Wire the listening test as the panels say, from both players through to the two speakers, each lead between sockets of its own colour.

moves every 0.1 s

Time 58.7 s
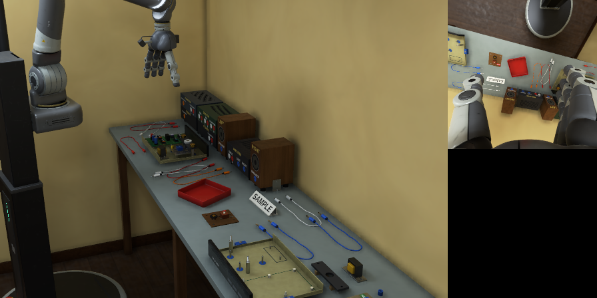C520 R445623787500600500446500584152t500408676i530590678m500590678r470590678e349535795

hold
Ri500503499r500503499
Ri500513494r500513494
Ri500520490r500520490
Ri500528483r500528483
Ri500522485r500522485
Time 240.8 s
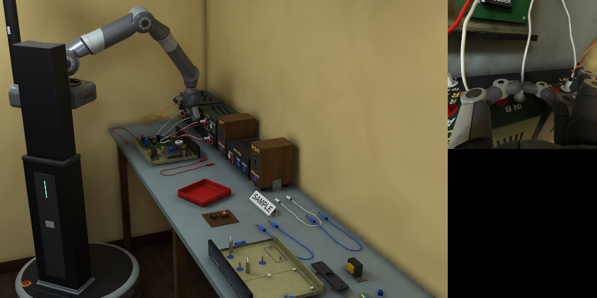C520 R461726980501594535460468586000t500486658i530608669m500509660r470609669e409589912

R498500498t500494500i500517488m500508500r500515488
R499497497m500508500r500511491
R501493494m500504500
R504487486499500501500
R506482475498500502500
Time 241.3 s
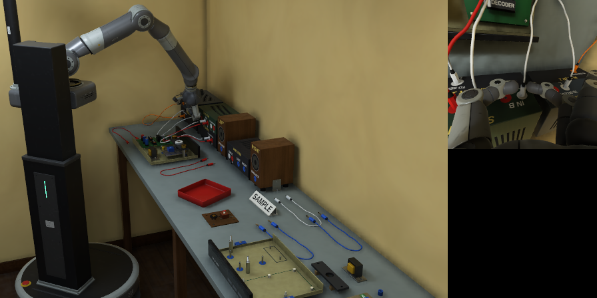C520 R461723976500594534460469586014t500481658i530624658m500518660r470625656e408586910

R509481461497499503500
R514483448497499503500
R517490441496499504500
R517499439496499505500
R517506440496500505500
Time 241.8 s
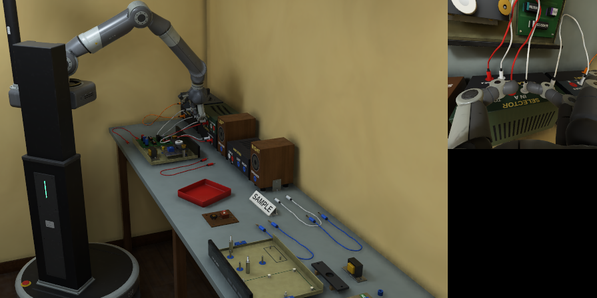C520 R469716948494596528460472587014t500480658i530624658m500518660r470625657e409581897

R517511441495500505500
R517515441495499504500
R517519442495499504500
R516521443495500504500
R516524444496500504500
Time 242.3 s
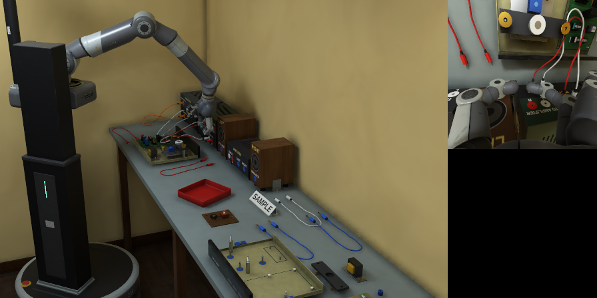C520 R478725916486597520461476589014t500480658i530624658m500518660r470625657e416592885

R515527445496500504500
R514529448496500503500
R513528455497500502500
R510525463498500502500
R507519472498500501500
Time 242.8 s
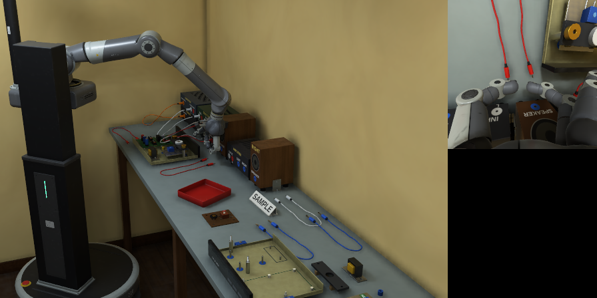C520 R485740889479597515463478590014t500480658i530624658m500518660r470625657e422611876

R505514481
R503509489
R501505494
hold
hold
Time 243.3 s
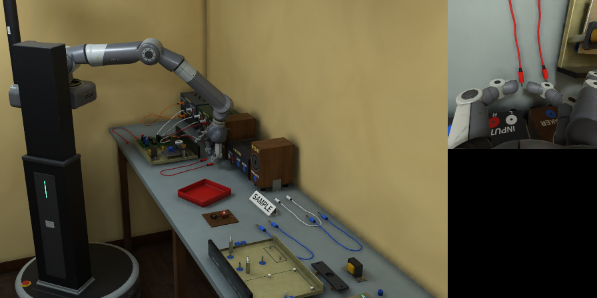C520 R487744883479597514463479590014t500480658i530624658m500518660r470625657e423617874

hold
hold
R497501500
R494504499
R491509498
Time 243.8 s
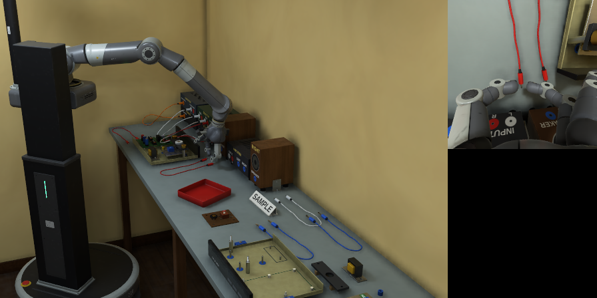C520 R486745883480597514463479590014t500480658i530624658m500518660r470625657e423616873

R489514498
R490518498
R493519499t500505500m500496501
R496514500t500506500
R499508500t500506500m500495500
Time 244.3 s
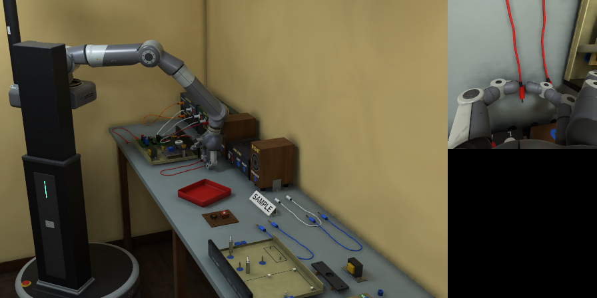C520 R481754882479597514463479590009t500483658i530624658m500515660r470625657e423620872

R499504499t500504500m500494500
Rt500504500m500494500
Rm500495500
Rt500499500m500499499
R500500501t500501498i500499500m500495496r500498502
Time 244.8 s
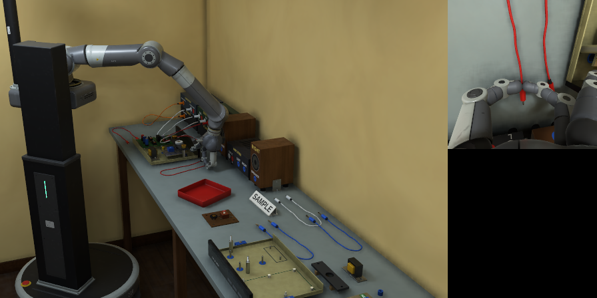C520 R481755882480597514463479590000t500487658i530624658m500510661r470625657e423620872

R500498501i500497502r500496504e500498506
R500494500t500503498i500497503r500495505e500495505
R500489500i500499501m500495498r500494505e500492501
R500485499i500498502m500494498r500493506e498487500
R500483500i500496503m500495498r500493505e498485501
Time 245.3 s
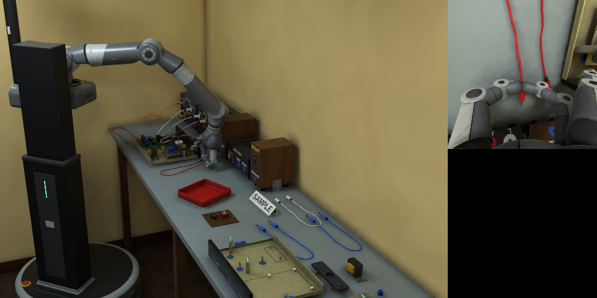C520 R481750882480597514463479590000t500487657i530617664m500509660r470616664e423616874

R500486501i500494504r500495504e498488501
R500491501i500495503r500496503e500495500
R500495500i500495503r500495503e500498498
Ri500493504r500498502
Ri500492505r500499501
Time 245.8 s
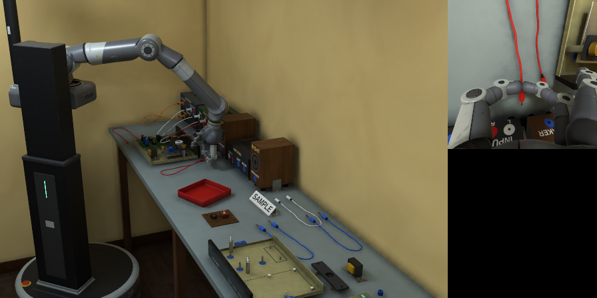C520 R481746882480597514463479590000t500487657i530608669m500509660r470609670e422613873

Ri500493504r500497502
R499499500i500495503r500497502
R500492499r500499501
R501482498i500497501r500499500
R503466496499500499500
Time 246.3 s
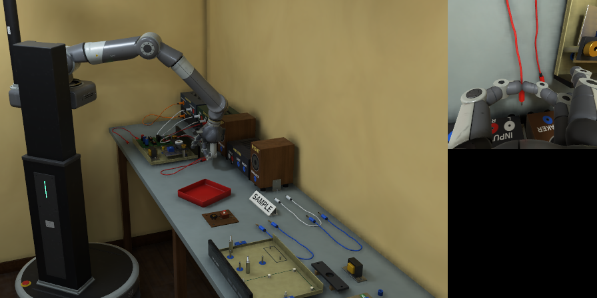C520 R482742882480597514463479590000t500487657i530600674m500509660r470607671e421610873

R505451495
R508437494499501498500i500498501r500496502
R509430494498501497500t500504498i500497501m500494497r500494503
R509427496498500497500t500505498m500493496r500494503
R507428501498500497500t500505497i500498501m500492495r500494503
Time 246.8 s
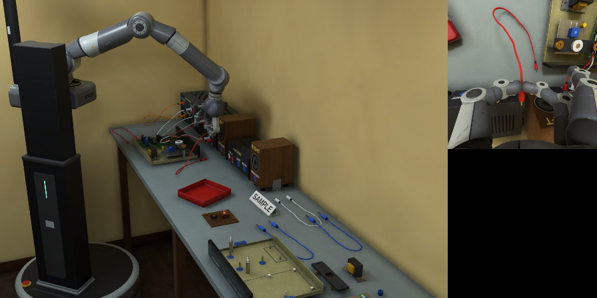C520 R486709879485598511462484591000t500487658i530596675m500509660r470601674e413586874

R505428507498501497500t500506497i500499501m500491495r500495502
R502427514498501497500t500506496m500489494r500495502
R499427521498500497500
R497427527498500497500t500507496i500499500
R495427532498501498500m500489493
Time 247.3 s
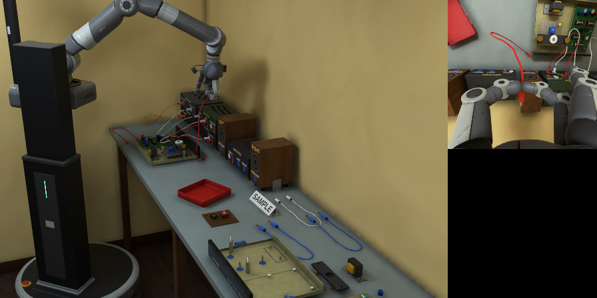C520 R487669887493599508462490592000t500487658i530595676m500509660r470595676e399565880

R494428533498501498500
R495428531498500498500
R496428526499500498500
R497428516
R497429507500500500500
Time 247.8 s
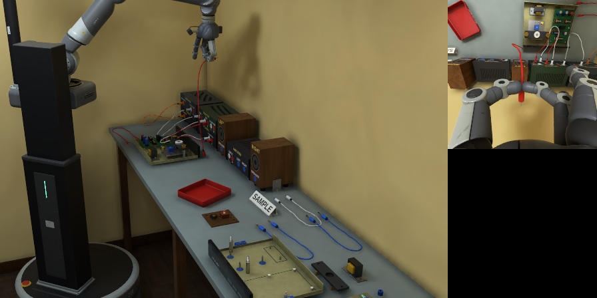C520 R484629902498600505463494593000t500488658i530595676m500509660r470595676e388554887

R495434500
R491442497
R486457495
R481473494
R477488498
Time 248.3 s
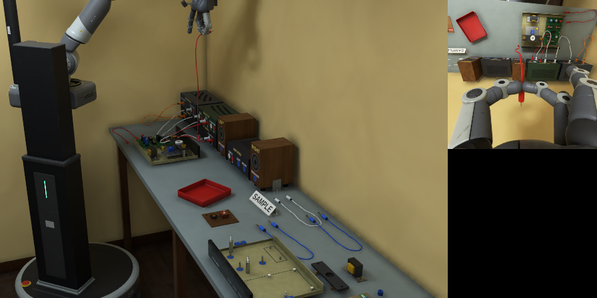C520 R478601900498600506463494593000t500488658i530595676m500509660r470595676e382550886

R474496505
R471500515
R467500525
R462500536m500490494
R458499545m500488493
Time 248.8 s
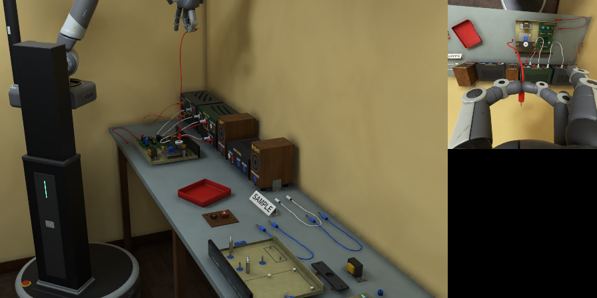C520 R460601911498600505463494593000t500488658i530595676m500509660r470595676e365540887

R456499552
R455500556
R455500559
R456500560
R460500562
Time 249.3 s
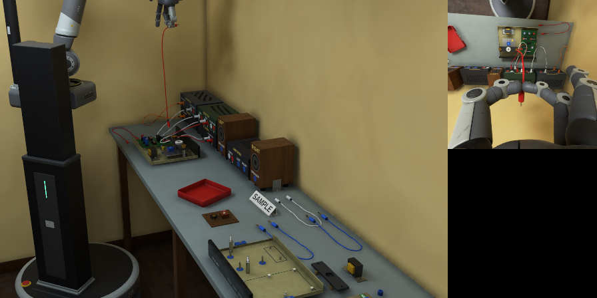C520 R436601941498600505463495593000t500488658i530595676m500509660r470595676e350536891

R465500564
R470500565
R473501566
R474500565
R476500562
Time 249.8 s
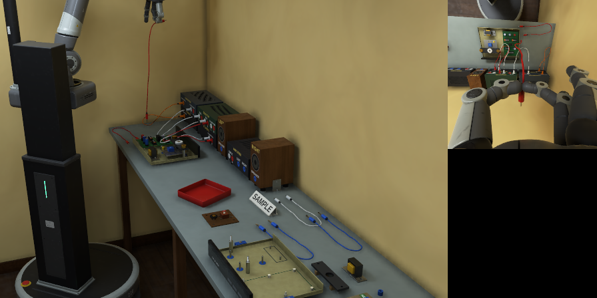C520 R418601977497600505463495593000t500488658i530595676m500509660r470595676e353538902

R479500554
R482502546
R487510534
R491522524
R498537514
